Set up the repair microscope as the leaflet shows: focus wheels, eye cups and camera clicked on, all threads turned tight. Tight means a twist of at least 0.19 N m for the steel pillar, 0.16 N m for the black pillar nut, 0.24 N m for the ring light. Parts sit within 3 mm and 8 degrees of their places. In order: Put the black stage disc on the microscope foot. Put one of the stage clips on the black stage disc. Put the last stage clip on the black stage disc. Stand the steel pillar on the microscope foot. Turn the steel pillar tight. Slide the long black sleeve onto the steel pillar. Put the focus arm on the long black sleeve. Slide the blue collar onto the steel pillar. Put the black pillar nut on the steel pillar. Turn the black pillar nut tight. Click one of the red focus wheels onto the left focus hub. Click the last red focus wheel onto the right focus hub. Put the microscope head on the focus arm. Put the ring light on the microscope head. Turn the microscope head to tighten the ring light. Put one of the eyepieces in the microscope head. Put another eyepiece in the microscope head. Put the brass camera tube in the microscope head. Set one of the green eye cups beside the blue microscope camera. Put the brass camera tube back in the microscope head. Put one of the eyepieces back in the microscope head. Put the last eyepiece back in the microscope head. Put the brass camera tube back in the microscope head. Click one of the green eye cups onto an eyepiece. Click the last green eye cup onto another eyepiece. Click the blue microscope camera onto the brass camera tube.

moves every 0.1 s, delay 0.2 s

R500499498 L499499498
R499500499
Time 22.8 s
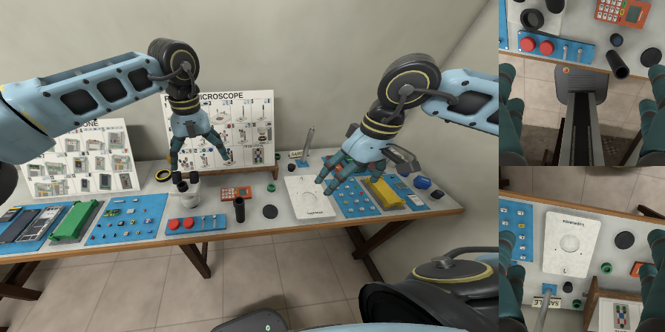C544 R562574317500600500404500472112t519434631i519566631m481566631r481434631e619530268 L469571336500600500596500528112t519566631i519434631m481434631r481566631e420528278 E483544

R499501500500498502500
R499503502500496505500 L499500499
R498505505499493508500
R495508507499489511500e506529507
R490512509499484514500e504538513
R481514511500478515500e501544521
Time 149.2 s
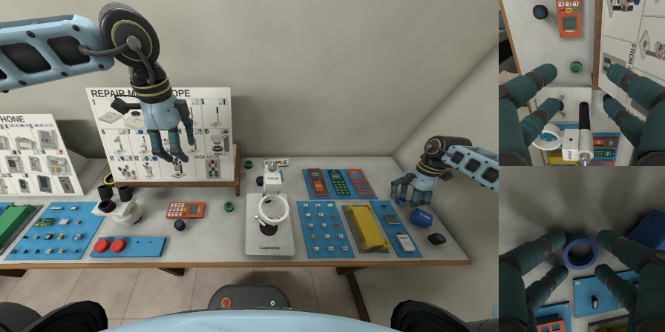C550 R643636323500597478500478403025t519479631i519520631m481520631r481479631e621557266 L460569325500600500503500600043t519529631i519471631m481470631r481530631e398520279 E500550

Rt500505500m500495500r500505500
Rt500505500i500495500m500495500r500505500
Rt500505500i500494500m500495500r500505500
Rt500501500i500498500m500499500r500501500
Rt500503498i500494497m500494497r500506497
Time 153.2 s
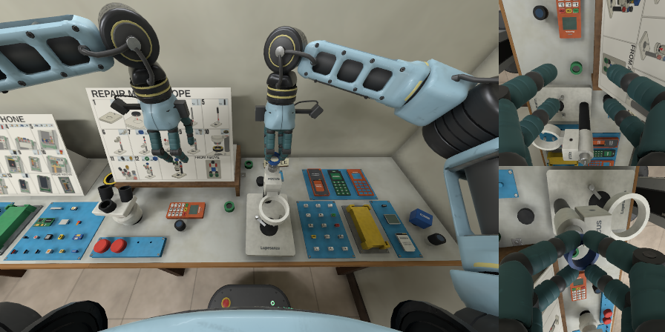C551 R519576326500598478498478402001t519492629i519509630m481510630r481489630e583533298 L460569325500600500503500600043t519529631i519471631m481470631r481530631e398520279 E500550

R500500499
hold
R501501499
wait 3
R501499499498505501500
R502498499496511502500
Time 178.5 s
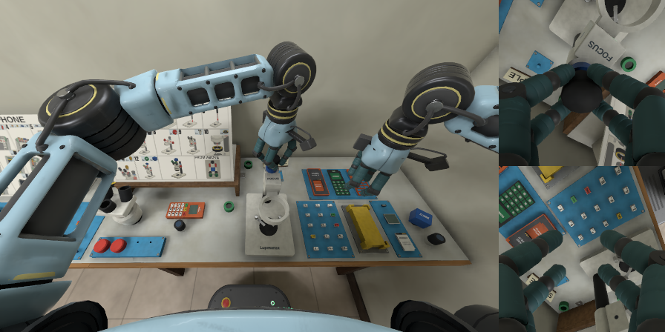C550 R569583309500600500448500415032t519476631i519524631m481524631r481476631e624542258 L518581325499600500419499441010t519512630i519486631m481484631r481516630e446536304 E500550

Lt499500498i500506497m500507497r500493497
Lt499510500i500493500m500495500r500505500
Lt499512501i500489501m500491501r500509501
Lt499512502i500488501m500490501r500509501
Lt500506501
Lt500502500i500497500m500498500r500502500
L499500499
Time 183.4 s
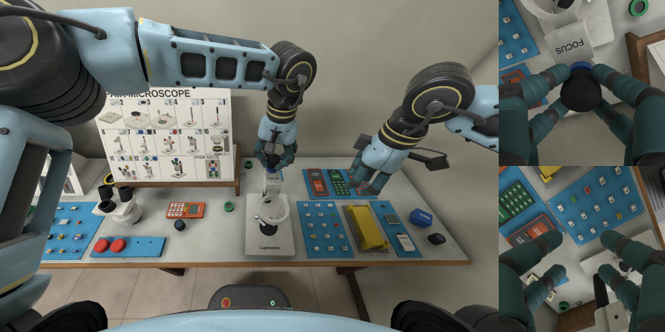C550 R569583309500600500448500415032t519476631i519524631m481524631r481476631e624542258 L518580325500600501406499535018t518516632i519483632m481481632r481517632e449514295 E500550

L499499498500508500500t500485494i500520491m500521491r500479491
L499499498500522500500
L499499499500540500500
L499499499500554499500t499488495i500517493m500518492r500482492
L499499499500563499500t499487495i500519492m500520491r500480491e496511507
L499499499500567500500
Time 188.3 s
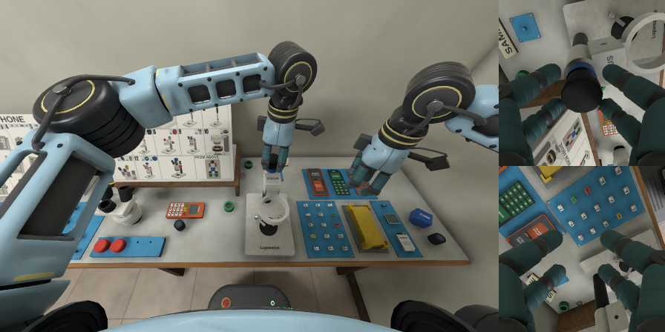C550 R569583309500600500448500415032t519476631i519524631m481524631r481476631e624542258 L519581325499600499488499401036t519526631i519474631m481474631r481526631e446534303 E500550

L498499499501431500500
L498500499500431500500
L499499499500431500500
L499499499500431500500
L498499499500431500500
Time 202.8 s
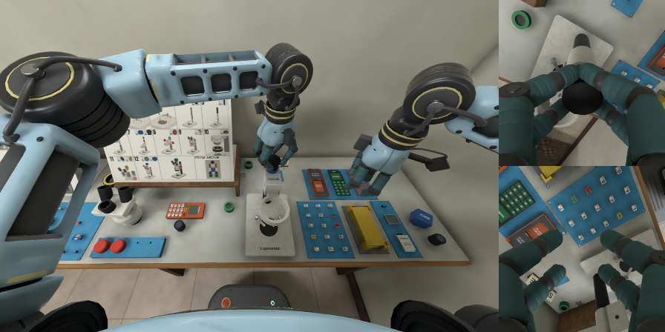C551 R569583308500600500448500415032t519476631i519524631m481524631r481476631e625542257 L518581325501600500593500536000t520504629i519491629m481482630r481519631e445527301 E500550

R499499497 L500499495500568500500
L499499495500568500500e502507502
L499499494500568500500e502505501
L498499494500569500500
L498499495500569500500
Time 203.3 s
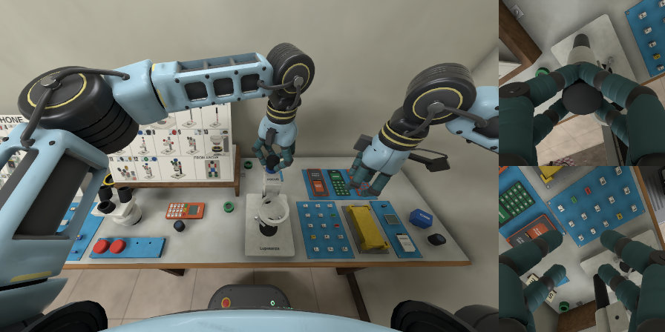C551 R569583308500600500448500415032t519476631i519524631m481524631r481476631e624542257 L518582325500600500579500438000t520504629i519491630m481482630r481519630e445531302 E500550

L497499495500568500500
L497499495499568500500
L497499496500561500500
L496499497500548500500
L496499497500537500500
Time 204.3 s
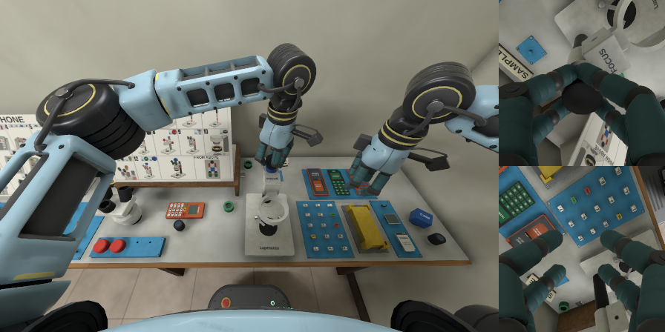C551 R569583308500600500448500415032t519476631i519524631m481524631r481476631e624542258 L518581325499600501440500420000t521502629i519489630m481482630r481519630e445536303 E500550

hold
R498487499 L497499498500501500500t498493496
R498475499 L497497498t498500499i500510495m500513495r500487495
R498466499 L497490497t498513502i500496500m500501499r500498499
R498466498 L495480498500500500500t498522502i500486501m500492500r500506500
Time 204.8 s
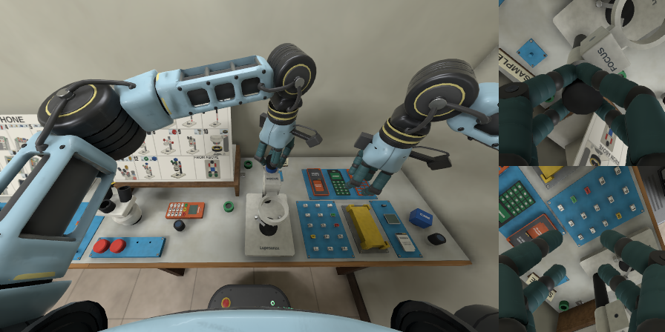C551 R569581308500600500448500415032t519476631i519524631m481524631r481476631e624542258 L518581325499600500438500422000t521502629i519489630m481483630r481519630e445536303 E500550

R498476498 L483467499501497499500t499523502i500485501m500491500r500507500
R499488498 L469464501502492499500t499517501i500486501m500492501r500507501
R499496499 L454476503502487499500t499506500i500494500m500497500r500503500
L446495504503483498500t499500500i500499500m500499500r500501500
L453521504503482498500e452509495
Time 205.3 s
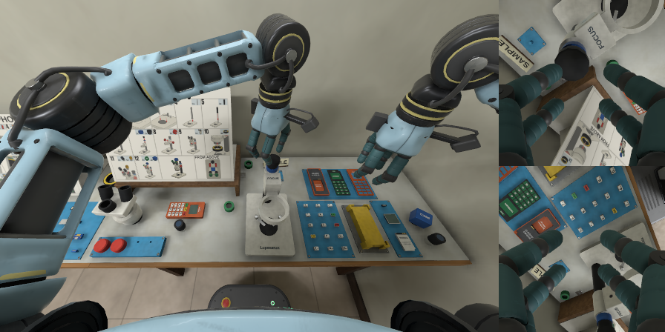C550 R569570308500600500448500415032t519476631i519524631m481524631r481476631e623539260 L512571326500600502442502418038t519528631i519474631m481474631r481526631e442532303 E500550

L466540502502484498500t500498500e463516496
L482543500501488499500
L492535498501492500500
L498520498
L499509498
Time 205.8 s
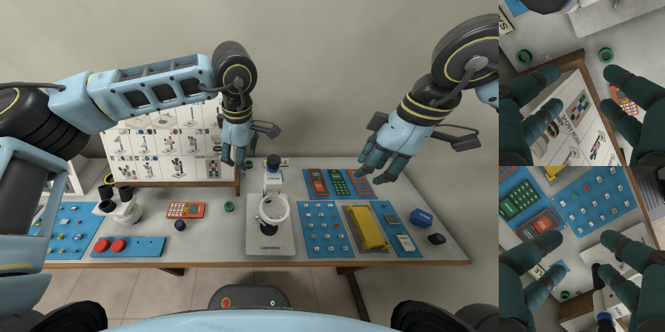C550 R569570308500600500448500415032t519476631i519524631m481524631r481476631e623538260 L497582327502600506463506407036t518526631i519474631m481474631r481526631e424536301 E500550

L499502499
hold
hold
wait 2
B499503503
B496512511
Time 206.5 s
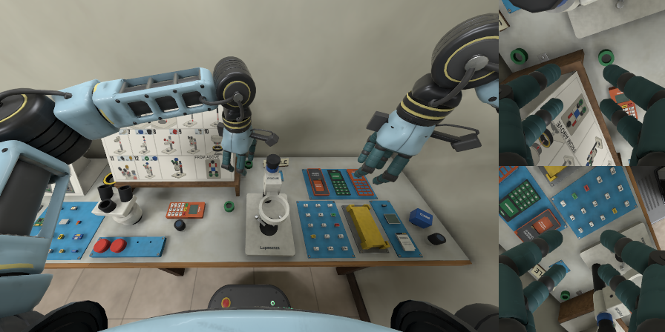C550 R569570308500600500448500415032t519476631i519524631m481524631r481476631e623538260 L497586327502600506465506407036t518526631i519474631m481474631r481526631e423538301 E500550

B491525523
L494499498500500499500 B485537535
B481546545
B479553552
B477557555
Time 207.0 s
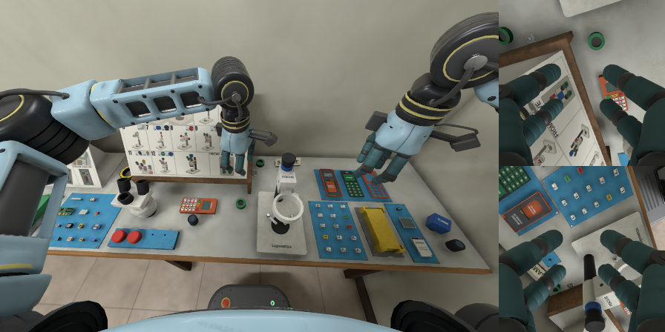C551 R568571308500600500448500414032t519476631i519524631m481524631r481476631e621538260 L495586327501600506465506407036t518526631i519474631m481474631r481526631e419538300 E500550

B476557555
B478553552
B481547547
B484539539
R503501500 B489529528
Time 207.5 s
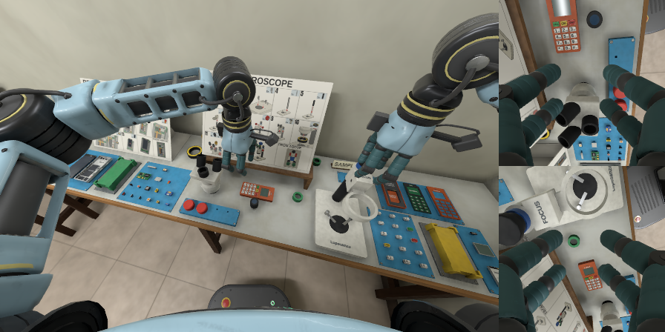C551 R569570308501600500448500415032t519476631i519524631m481524631r481476631e624538260 L497586327502600506465506407036t518526631i519474631m481474631r481526631e423538301 E500550

B494516515
hold
hold
hold
hold
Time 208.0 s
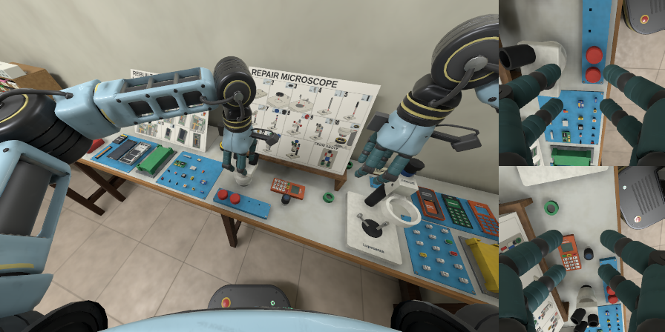C550 R570570309501600500448500415032t519476631i519524631m481524631r481476631e625539260 L497586328503600506465506407036t518526631i519474631m481474631r481526631e425538302 E500550

hold
L489506499
L484514500t500496499i500506499m500506499r500495499
L473528501t501500500i500501500m500500501r500500501
L463538502t500495499i500508498m500507499r500493499
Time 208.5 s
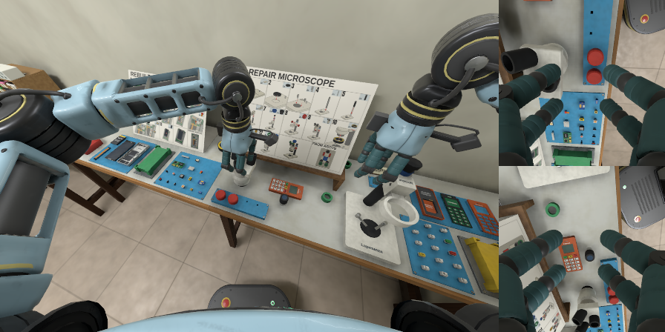C550 R569570308500600500448500415032t519476631i519524631m481524631r481476631e623538260 L496586327502600506465506407036t518526631i519474631m481474631r481526631e422538301 E500550

L458549502t500501501i500498501m500499501r500501501
L458555501
L465558500i500496501
L473558500t500501500m500498500r500502500
L484549500
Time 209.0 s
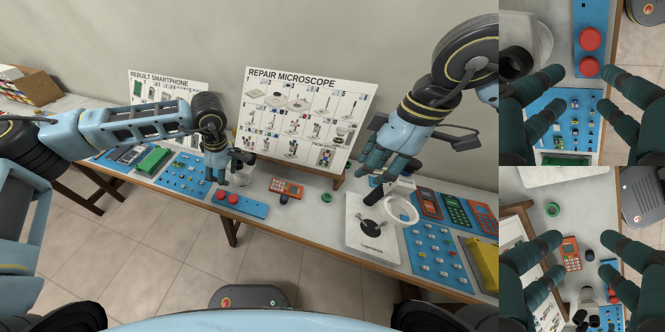C550 R569570308500600500448500415032t519476631i519524631m481524631r481476631e623539260 L481604329502600506465506407031t519524631i519477631m481477631r481523631e409547297 E500550

L492537499
L497520499
L499508499
hold
hold
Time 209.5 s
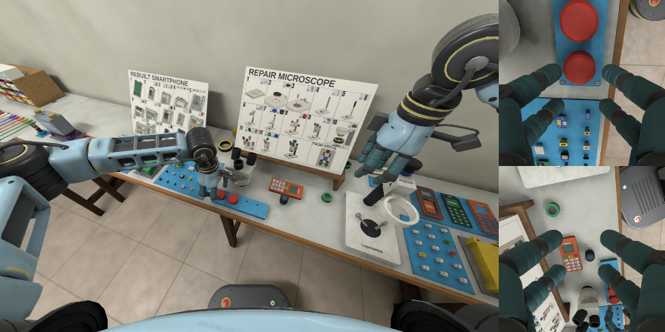C550 R569570308500600500448500415032t519476631i519524631m481524631r481476631e623539260 L474624329502600506465506407034t519525631i519475631m481475631r481525631e405555294 E500550

hold
hold
hold
L500500500
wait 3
L501502500
L502505500500499499500
L503510501
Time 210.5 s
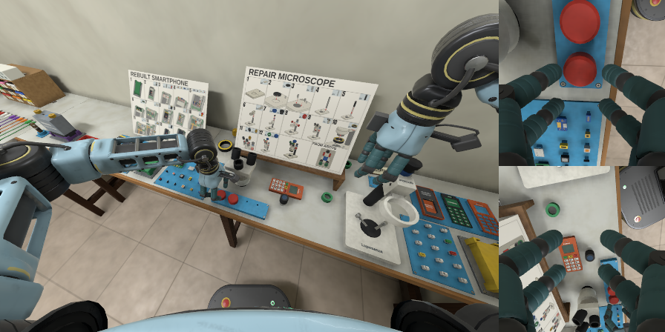C550 R569570308500600500448500415032t519476631i519524631m481524631r481476631e623539260 L474624329502600506465506407034t519525631i519475631m481475631r481525631e405556294 E500550

L503513501
L502516501
L501516500
L500512499
L500508499
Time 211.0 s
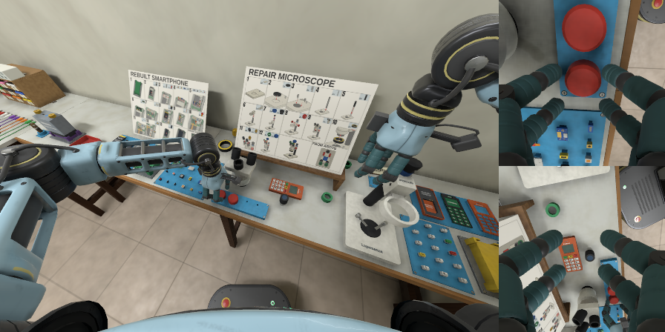C550 R569570308500600500448500415032t519476631i519524631m481524631r481476631e623539260 L476629330503600506466506406034t519525631i519475631m481475631r481525631e406558295 E500550

hold
hold
hold
Lt500495500i500506500m500505500r500495500
hold
Lt500495500i500506500m500505500r500495500
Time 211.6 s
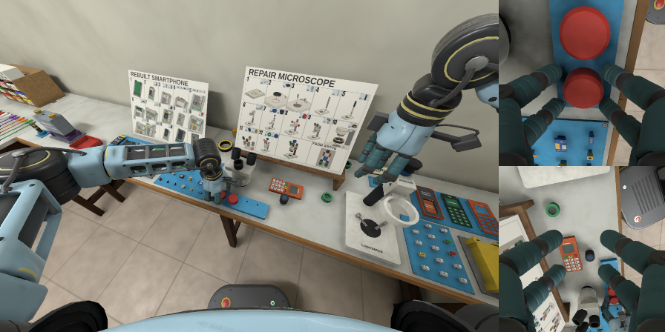C550 R569570308500600500448500415032t519476631i519524631m481524631r481476631e623539260 L476632330503600506466506406034t519525631i519475631m481475631r481525631e407559295 E500550

Lt500495500i500506500m500505500r500495500
Lt500495500i500506500m500505500r500495500
Lt500497500i500506500m500505500r500495500
Lt500501500i500501500m500503500r500500499
Lt500493498i500510496m500509497r500491497
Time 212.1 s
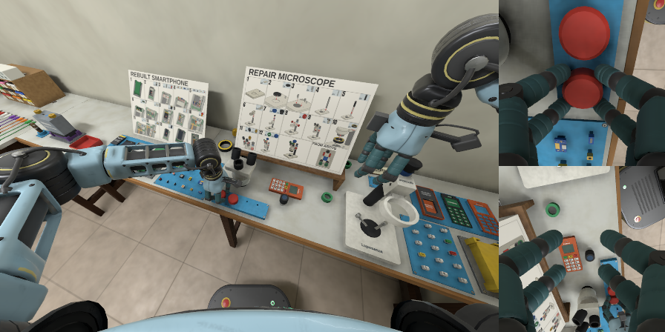C550 R569570308500600500448500415032t519476631i519524631m481524631r481476631e623539260 L476632330503600506466506406019t519518631i519483632m481482631r481519631e407559295 E500550

Lt500487495i500519492m500517493r500481493
Li500518492r500481493
R498500499 Lr500483493
R490504501500502500500
R478509503500504500500 L499498499
R460516506500507500500 L499491499
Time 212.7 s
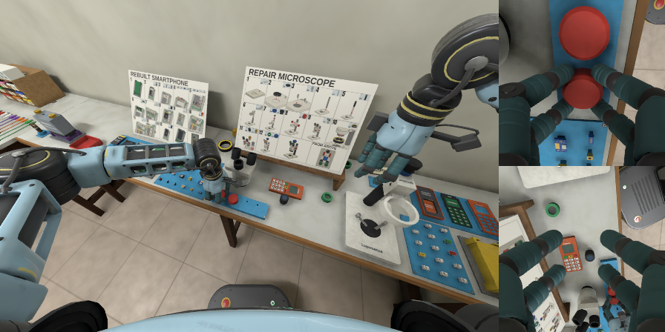C550 R569570309500600500448500415032t519476631i519524631m481524631r481476631e623539260 L476632330503600506466506406014t519516631i519485631m481484631r481517631e407559295 E500550

R445521509500510500500 L498481500
R435526511500514500500 L496468501500499500500e495482499
R431528512501517501500 L489459502500497500500e491479496
R429529511501520501500 L472454507499492500500i500518492m500517493r500482493
R429529511501521501500e449494545 L453455513498487500500t499488495i500520490m500519491r500480491
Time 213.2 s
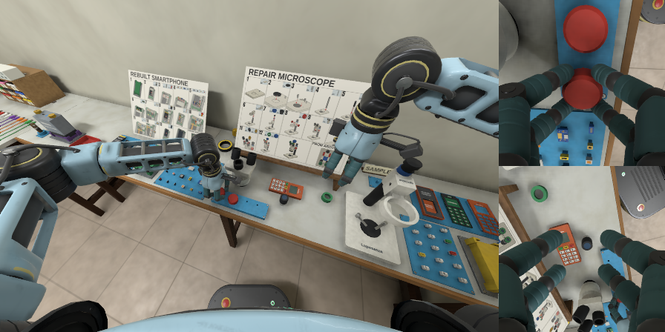C550 R552578312501600499438500421032t519476631i519524631m481524631r481476631e615536273 L475627330503600506466507406014t519516631i519485631m481484631r481516631e406556295 E500550

R428529511501522501500 L438461518497484501500t499486494i500522489m500521490r500478490
R428529512501523501500 L431467521496482501500t500485494i500523489m500522489r500477489
R429530512501523501500 L429472522496482501500
R431533512501522501500 L432476521497483501500
R435538511502521502500 L443481517498487501500
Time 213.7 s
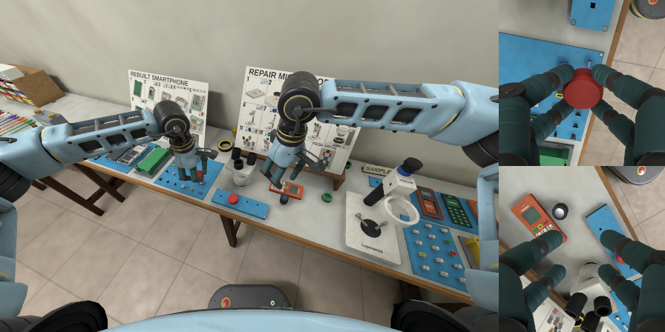C550 R521591318502600499417501445032t519476631i519524631m481524631r481476631e593534294 L456608337502600504484504401013t519515630i519486631m481485631r481516631e395549287 E500550

R439543509502520502500 L458486511498492501500
R449550508502518502500 L476491506499496501500
R460555507501515501500
R475550504501511501500 Lt498491496i500519491m500518491r500480491
R487539502 Lt498493497i500516493m500515493r500484493
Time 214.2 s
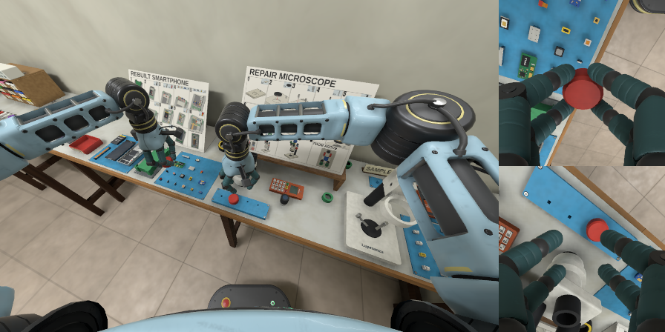C551 R493608324501600499404501473032t519476631i519524631m481524631r481476631e566541303 L433601344502600500501500400010t520512630i519486631m481485630r481516631e390547280 E500550

R496523500501503501500
Lm500515494
R501502499501501501500 L501500499
hold
hold
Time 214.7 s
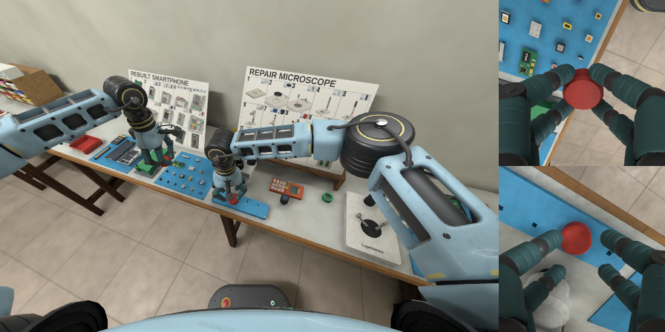C551 R486624325501600499401501483032t519476631i519524631m481524631r481476631e557549304 L433600344501600500502500400011t520513630i519486631m481485630r481517631e390547280 E500550

hold
hold
R502499499
R503499499 L502499499
R503499499
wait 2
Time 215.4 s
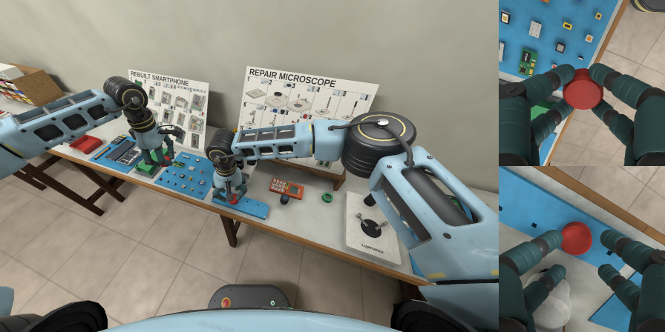C551 R487624325500600500401501484032t519476631i519524631m481524631r481476631e557549304 L433601344501600500502500400011t520513630i519486631m481485630r481517631e390547280 E500550

hold
R502502499t500498500i500502500m500502500r500498500
R503505500
R504510500
R504513500
R504516499
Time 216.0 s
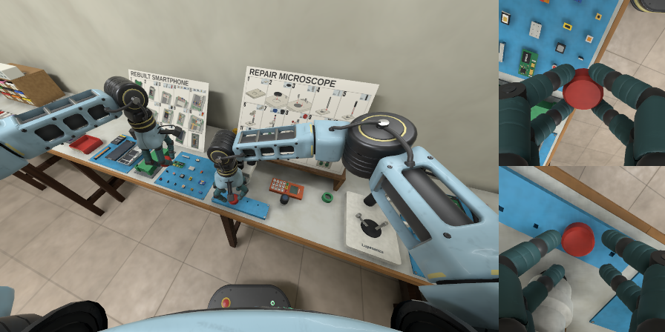C551 R487625325501600500401501484035t519474631i519525631m481525631r481475631e558550304 L433601344501600500502500400011t520513630i519486631m481485630r481517631e390547280 E500550

R503515499
R502512499
R501508499500500501500
hold
hold
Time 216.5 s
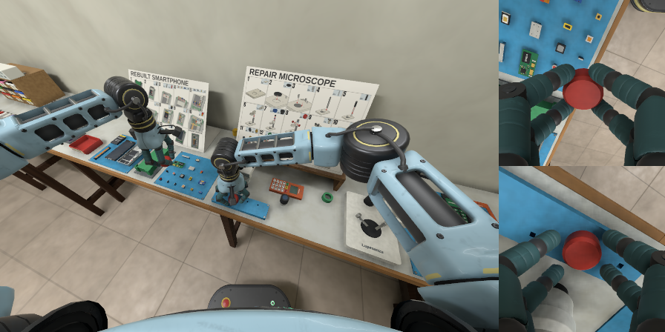C551 R488631325501600500401501484036t519474631i519526631m481526631r481474631e558553304 L433601344501600500502500400011t520513630i519486631m481485630r481517631e390547280 E500550

hold
Rt500506500i500495500m500495500r500505500
hold
Rt500506500i500495500m500495500r500505500
Rt500506500i500495500m500495500r500505500
Rt500506500i500495500m500495500r500505500
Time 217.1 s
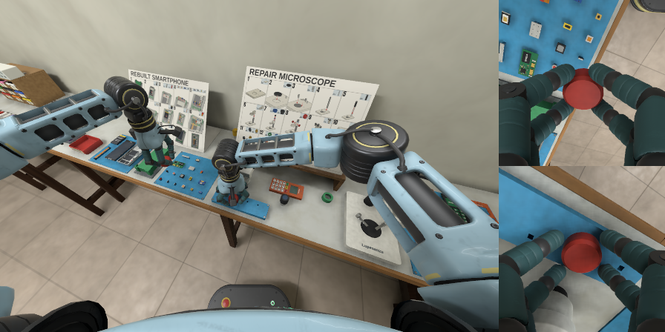C551 R488632325500600500401500484028t519478631i519523631m481523631r481477631e558553304 L433601344501600500502500400011t520513630i519486631m481485630r481517631e390547280 E500550

Rt500506500i500495500m500495500r500505500
Rt500500499i500499500m500498500r500505500
Rt500503499i500498499m500498499r500502499
Rt500509497i500489496m500489496r500510496
Rt500514495i500482493m500481492r500516493
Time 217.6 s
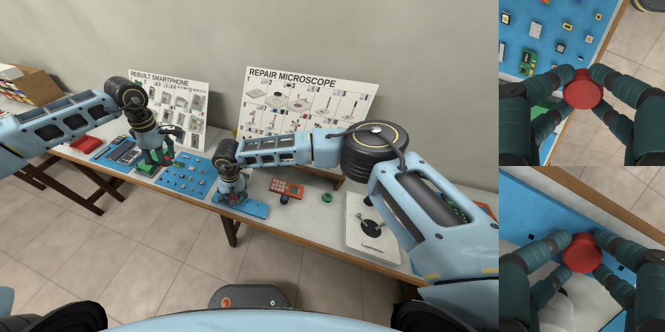C551 R488632325500600500401500484019t519483632i519518631m481518632r481483631e558553304 L433601344501600500502500400011t520513630i519486631m481485630r481517631e390547280 E500550

Ri500482493r500516493 L501497499
Rr500515494 L501490499
R501498499 L501481499
R501490499 L501468499500499501500
R501480499 L501460499
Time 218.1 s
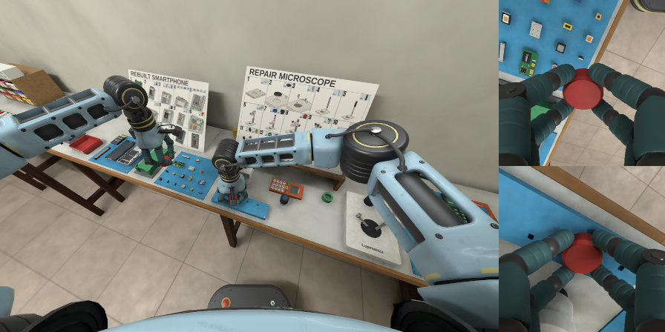C551 R488632325500600500401500484015t520486631i519516631m481516631r481485630e558553304 L433600344501600500502500400011t520513630i519486631m481485630r481517631e390547280 E500550

R501466499 L501461499e504484502
R501453499 L501469499t499491496i500518492m500518492r500481492
R501440499 L500481499t499492497i500516493m500515494r500483493
R501432499t499512495i500481492m500481492r500517493
R501439499t499514494i500479491m500479491r500519492
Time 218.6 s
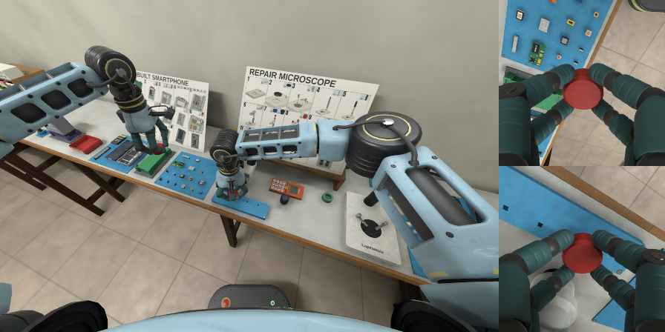C551 R488622325500600500401500484015t520486631i519516631m481516631r481485630e560548304 L433585344500600500502500400011t520513630i519486631m481485630r481517631e391541281 E500550

R501453498t499515493i500477489m500477489r500521490
R501473498
hold
hold
hold
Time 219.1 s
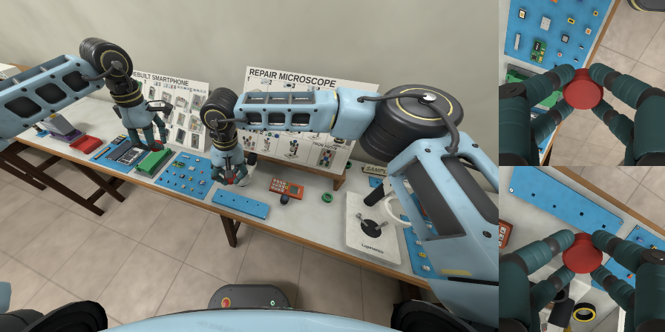C551 R488599325500600500401500484014t519486630i519516630m481516631r481485630e562538303 L433583345500600500502500400011t520513630i519486631m481485630r481517631e392541281 E500550

B500499499
B499492491
L502499498 B496480475
B493468458
B490458445
